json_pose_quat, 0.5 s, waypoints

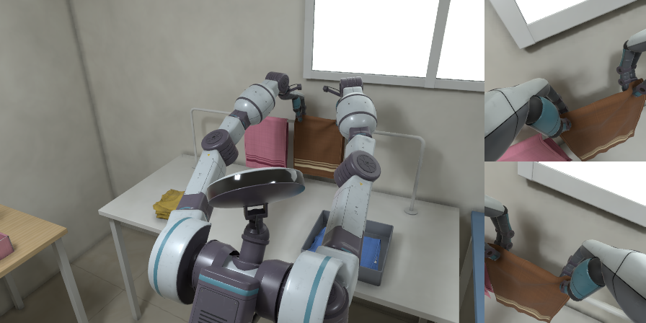R 1080 9 1199, 8 22 -97, 100 0 8, 0, tips 21 50 152, 30 69 154, 5 67 155. L 1079 196 1196, 7 -21 -98, -100 0 -7, 0, tips 22 -52 152, 30 -70 154, 5 -69 155. Base. Camera -554 -367 1816, 79 43 -44, 46 -89 -4
{"right": {"position": [1.080, 0.009, 1.199], "rotation": [0.048, -0.700, -0.705, -0.105], "gripper": 0.000, "thumb": [0.021, 0.050, 0.152], "index": [0.030, 0.069, 0.154], "middle": [0.005, 0.067, 0.155]}, "left": {"position": [1.079, 0.196, 1.196], "rotation": [0.049, 0.701, -0.704, 0.100], "gripper": 0.000, "thumb": [0.022, -0.052, 0.152], "index": [0.030, -0.070, 0.154], "middle": [0.005, -0.069, 0.155]}, "base": [0.000, 0.000, 0.000]}

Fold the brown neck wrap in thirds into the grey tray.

{"right": {"position": [1.079, 0.008, 1.199], "rotation": [0.049, -0.701, -0.704, -0.102], "thumb": [0.022, 0.052, 0.151], "index": [0.030, 0.067, 0.153], "middle": [0.006, 0.062, 0.154]}, "left": {"position": [1.079, 0.196, 1.198], "rotation": [0.050, 0.702, -0.704, 0.100], "thumb": [0.022, -0.053, 0.151], "index": [0.030, -0.068, 0.153], "middle": [0.006, -0.067, 0.154]}}
